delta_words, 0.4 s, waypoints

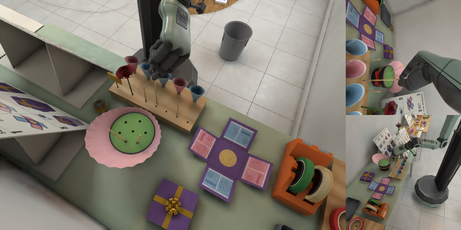R -32 397 332, -57 76 -32, 31 -15 -94, 0, tips 19 45 149, 22 64 150, 8 53 81, -13 50 72. Camera 1369, 3 89 46, 100 -4 0

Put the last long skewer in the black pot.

R left 23 up 52 near 11 cw 2 tipright 4t501506498i501495498m500500500
